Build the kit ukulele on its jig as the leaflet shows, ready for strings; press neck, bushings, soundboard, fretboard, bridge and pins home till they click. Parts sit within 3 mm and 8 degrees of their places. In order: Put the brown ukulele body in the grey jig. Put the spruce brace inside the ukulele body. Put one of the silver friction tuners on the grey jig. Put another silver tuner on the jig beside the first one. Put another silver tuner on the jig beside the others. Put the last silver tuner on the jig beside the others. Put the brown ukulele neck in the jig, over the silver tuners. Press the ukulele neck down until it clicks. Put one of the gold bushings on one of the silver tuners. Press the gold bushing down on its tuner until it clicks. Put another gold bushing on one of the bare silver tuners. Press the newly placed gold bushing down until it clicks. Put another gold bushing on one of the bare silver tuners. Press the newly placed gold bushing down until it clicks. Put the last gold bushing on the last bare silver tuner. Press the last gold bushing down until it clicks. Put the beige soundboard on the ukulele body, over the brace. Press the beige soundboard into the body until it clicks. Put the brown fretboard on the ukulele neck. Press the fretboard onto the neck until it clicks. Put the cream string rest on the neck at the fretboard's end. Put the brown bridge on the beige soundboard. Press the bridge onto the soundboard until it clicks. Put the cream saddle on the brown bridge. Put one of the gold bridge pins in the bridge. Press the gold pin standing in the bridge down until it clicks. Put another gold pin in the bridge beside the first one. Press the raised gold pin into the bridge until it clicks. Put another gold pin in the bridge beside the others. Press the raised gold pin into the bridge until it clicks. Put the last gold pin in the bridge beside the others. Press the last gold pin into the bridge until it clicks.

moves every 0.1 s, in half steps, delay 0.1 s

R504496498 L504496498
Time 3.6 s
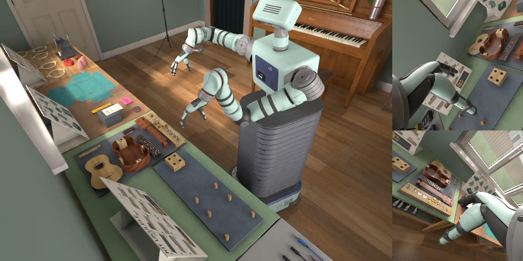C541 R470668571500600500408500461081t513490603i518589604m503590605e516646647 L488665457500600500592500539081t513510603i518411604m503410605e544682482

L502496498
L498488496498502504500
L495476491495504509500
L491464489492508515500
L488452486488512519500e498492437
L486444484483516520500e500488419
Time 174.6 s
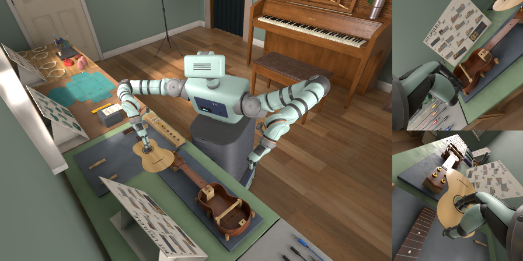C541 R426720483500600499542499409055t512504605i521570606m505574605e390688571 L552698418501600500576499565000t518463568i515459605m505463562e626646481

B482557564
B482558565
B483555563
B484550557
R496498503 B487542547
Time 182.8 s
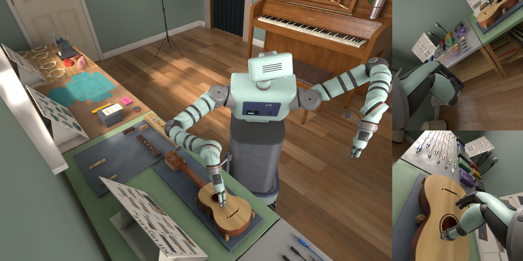C541 R512725403501600501512501401068t513499605i520579606m505580606e461697484 L649699429500600500549499587000t518463568i515459605m505463562e695646513

R520510470498520502500
R507518489
R500524500
R500522504
R500524502
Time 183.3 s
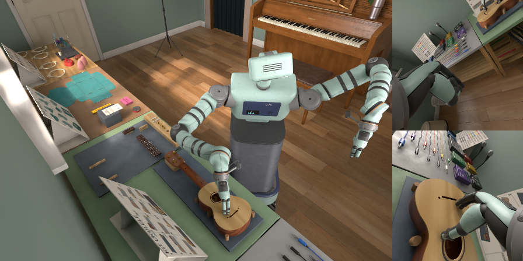C541 R516728397500600499500499400068t513499605i520579606m505580605e468698477 L649698429500600500549500587000t518463568i515459605m505463562e695646514

R498524502
R498524502m501499501
hold
hold
R498510504t500497500i500504500m501503501
R498496504t500496500i500505500m501504501
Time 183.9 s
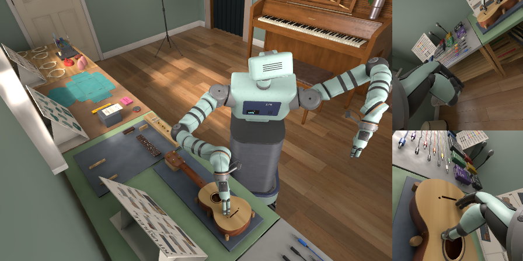C541 R516729397500600499500499400068t513499605i520580606m505580605e469698477 L649699429500600500549500587000t518463568i515459605m505463562e695646513

R498476502t500495499
R500458504t500497500i500501500m500505501
R499454506t501500500i500499500m500501500
R500462504t500501500
R500480502
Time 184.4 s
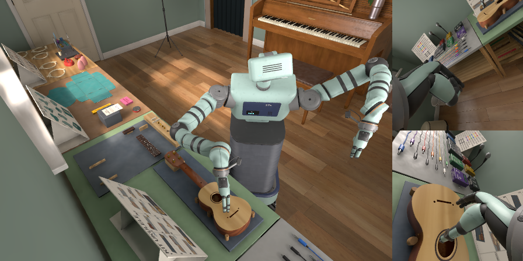C541 R516721397500600499500499400077t513495605i520583606m506584606e468695477 L649699429500600500549500587000t518463568i515459605m505463562e695646514

Rm500499500
hold
hold
hold
B500501495
B501503484
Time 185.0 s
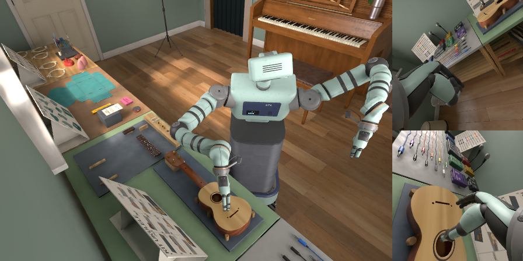C541 R516720397500600500500500400075t513495604i520583605m506583606e468693476 L649699429500600500549500587000t518463568i515459605m505463562e695646514

B502506473
B502508463
R500498502 B502509453
B503510444
B504512437
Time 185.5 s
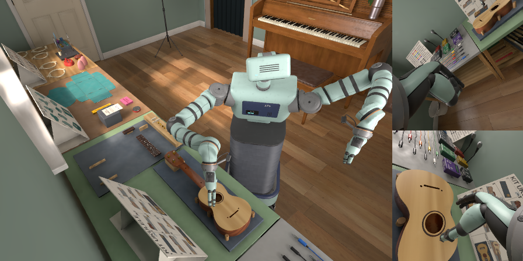C541 R500720404500600500488500401075t513495604i520583605m506583606e463694488 L636699420500600500559500581000t518463568i515459605m505463562e692646499

B504513431
B504513426
B505514424
B505515423
B504514423
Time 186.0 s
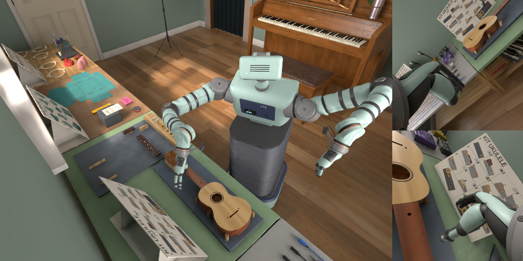C541 R468720427500600500462500407075t513495604i520583605m506583606e454694518 L603699407500600500578500563000t518463568i515459605m505463562e678646467

B504514426
B504513431
B504512436
B503511443
B503509452
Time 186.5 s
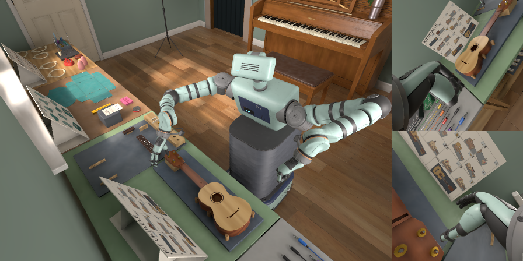C541 R443720459500600500438500421075t513495604i520583605m506583606e455694550 L568699402500600500592499539000t518463568i515459605m505463562e656646440

B502507462
B501505472
B501503483
hold
hold
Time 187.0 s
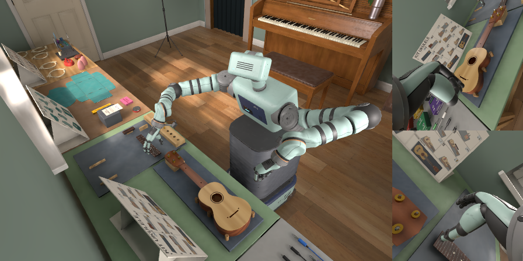C541 R434720476500600500429500430075t513495604i520583605m506583606e458693565 L550699403500600500597500526000t518463568i515459605m505463562e643646429

hold
R499496506t500501500
R492496519500502500500t500506500i500494500m500495500
R482498536i500489500m500489500
R471498555500504500500t500505500i500491500
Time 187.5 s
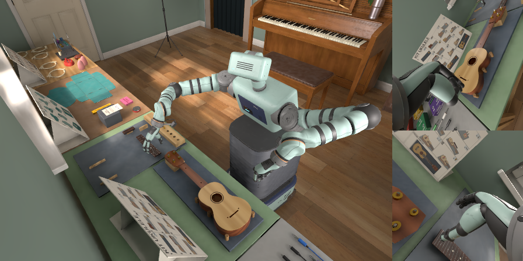C541 R433720478499600500428500431072t513497604i520582606m506582606e458693567 L550699403500600500597500526000t518463568i515459605m505463562e643646429

R461500570500508500500t500505500i500496500m500496500
R459512576500508500500i500501500
R459528574500506498500t500509500i500497500m500497499
R464542562500504498500t500501500i500501500m500499500
R472548551500504500500t500507500i500496500m500495499
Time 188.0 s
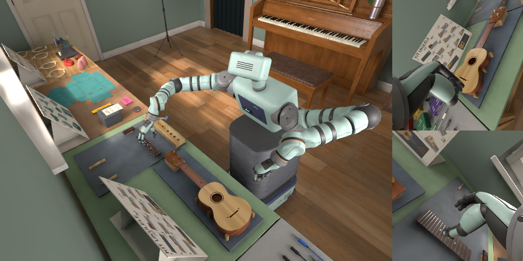C541 R423724496500600500424500435055t513505604i520573606m506573605e458694582 L550699403500600500597500526000t518463568i515459605m505463562e643646429

R481542538t500498500i500500499m500501500
R489530527500502500500
R494514513t500497500i500502500
hold
hold
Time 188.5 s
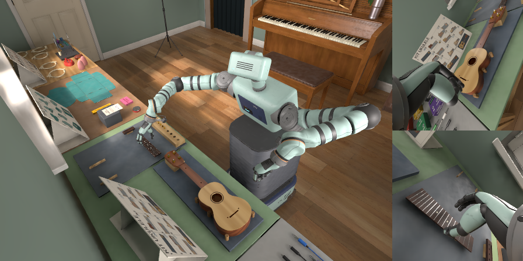C541 R418734504500600500423500436053t513506605i520572605m506573605e460698590 L550699403500600500597500526000t518463568i515459605m505463562e643646429

hold
hold
hold
R502496504
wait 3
R500512502
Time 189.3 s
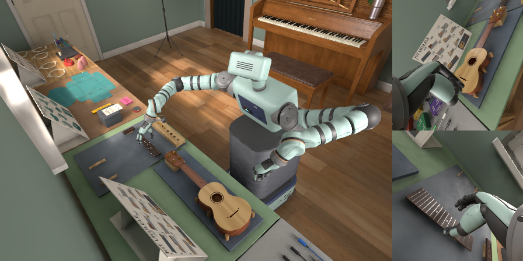C541 R418734505500600500423500436054t513506605i520573605m506573605e460698590 L550699403500600500597500526000t518463568i515459605m505463562e643646429

R500526504500498502500
R500528502
R500524502
R502520502
R502516502
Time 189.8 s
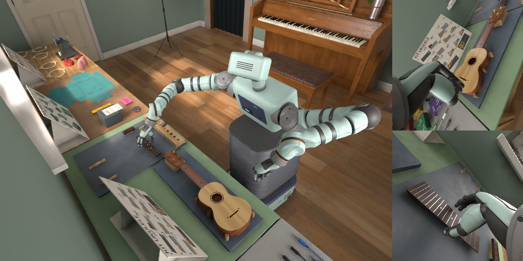C541 R417740505500600500423499436054t513506605i520573605m506573605e461701590 L550699403500600500597500526000t518463568i515459605m505463562e643646429

R502508500
hold
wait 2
Rt500506500i500495500m500494500
Rt500511500i500489500m500489500
Rt500503500i500499500m500499500
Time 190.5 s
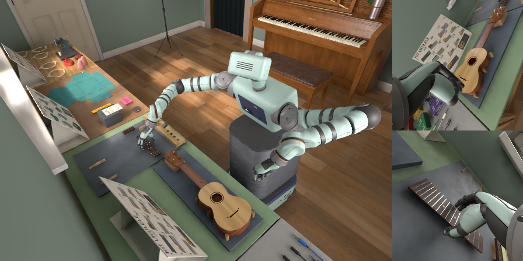C541 R417742505500600500423499436052t513507605i520572605m506572605e461702590 L550699403500600500597500526000t518463568i515459605m505463562e643646429

Rt500509499i500496499m500497499
Rt500502500i500496500m500496500
Rt500504500i500495500m500495500
Rt500501500i500500501m499500500
Rt501509499i500498500m500499500
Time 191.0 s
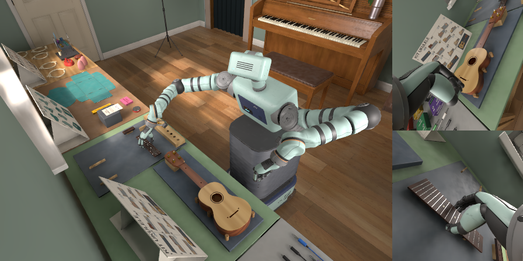C541 R417742505500600500423499436038t513514605i520565605m506565605e461702590 L550699403500600500597500526000t518463568i515459605m505463562e643646429

Rt501515497i499495499m500496499
Rt501517496i499492498m500493498
Rt501515497
Rt501516497i499490499m499491498
hold
hold
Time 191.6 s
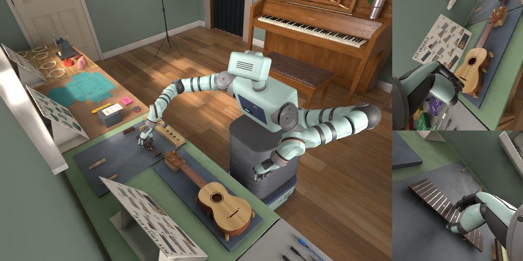C541 R417742505500600500423499436036t513517604i520565605m505565605e461702590 L550699403500600500597500526000t518463568i515459605m505463562e643646429

R502480500
R506462497
R516442486
R527428473
R541426459
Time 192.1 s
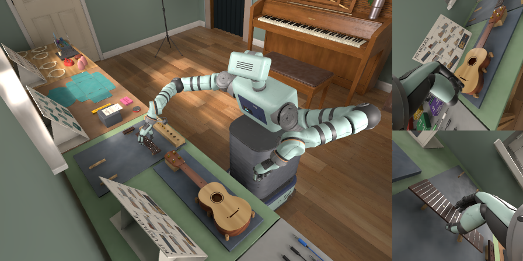C541 R419733503499600500423499436036t513516605i520565606m505564605e460699589 L550699403500600500597500526000t518463568i515459605m505463562e643646429

R553432448
R564448437
R569468428
R574484424
R574492424
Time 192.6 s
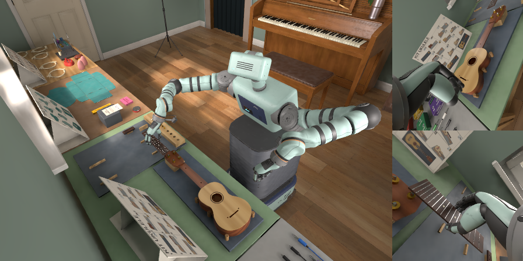C541 R436720486499600500423499436036t513516605i520565606m505564605e458693576 L550699403501600500597499526000t518463568i515459605m505463562e643646429

R573496426
R575496427
R574496424
R574496424
R573496426498500500500
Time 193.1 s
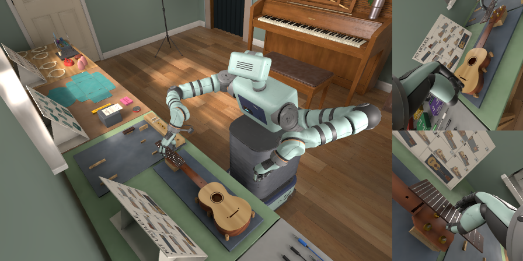C541 R456720464499600500423500436036t513516605i520565606m505564605e459692554 L550699403501600500597499526000t518463568i515459605m505463562e643646429

R573496426
R573496426t500516496i500492498m500493498
R573498428
R571504430
R564510435498500500500
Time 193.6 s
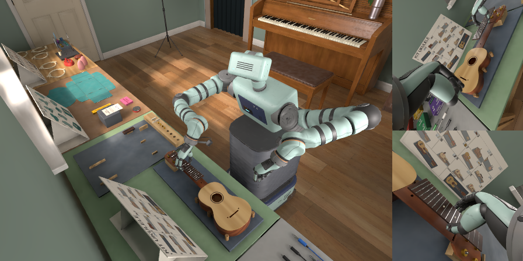C541 R476720443500600500423500436036t512516604i520564605m505564605e469689530 L550699403500600500597500526000t518463568i515459605m505463562e643646429

R548518453
R532522472t502517496i499492499m500492498
R513514490
R504502500
hold
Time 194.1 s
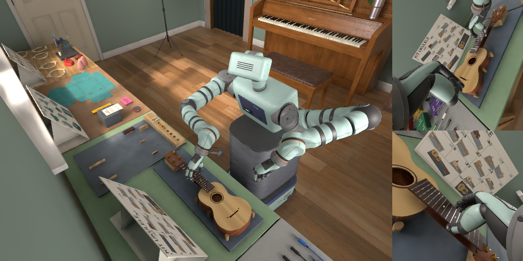C541 R486725433500600500423500436036t512516604i520565605m505565605e479691519 L550699403500600500597500526000t518463568i515459605m505463562e643646429

hold
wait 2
R500496504
R498496504
Rt503517496
hold
